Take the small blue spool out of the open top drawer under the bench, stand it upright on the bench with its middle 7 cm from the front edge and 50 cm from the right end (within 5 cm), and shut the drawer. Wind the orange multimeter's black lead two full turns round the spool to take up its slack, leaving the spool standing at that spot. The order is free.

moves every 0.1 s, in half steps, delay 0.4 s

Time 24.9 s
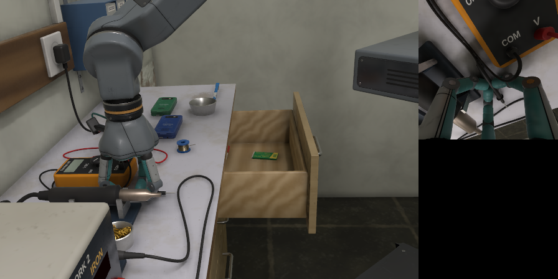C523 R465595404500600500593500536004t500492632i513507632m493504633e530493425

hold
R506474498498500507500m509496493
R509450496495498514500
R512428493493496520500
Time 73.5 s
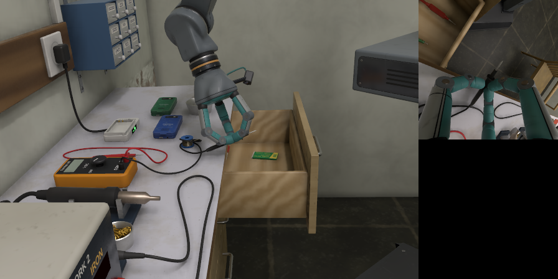C523 R510589442531590471505468406003t500485632i506504631m495504631e533465458

hold
hold
R508500511502492503500
R514500525505482506500
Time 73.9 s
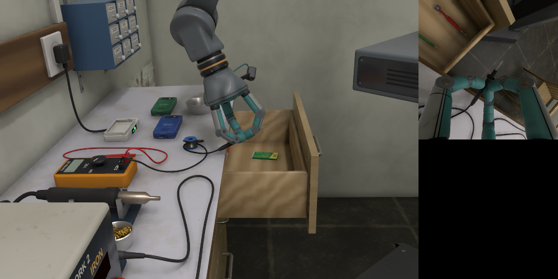C523 R515589445535592481520473406003t500485632i506504631m495504631e534464456

R521500542506470511500
R524502552507462512500
R523504560508458514500
R517504562509456516500
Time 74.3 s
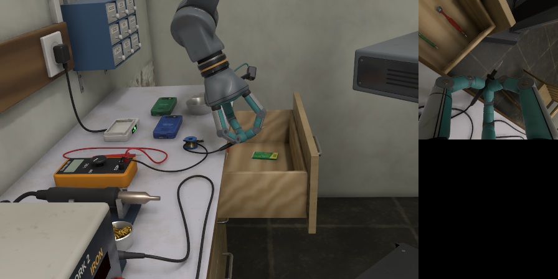C523 R515589445535592482521474406003t500485632i506504631m495504631e534464456

R511504564508458517500
R505502564508458517500
R502502556506462515500
R500502547505468514500
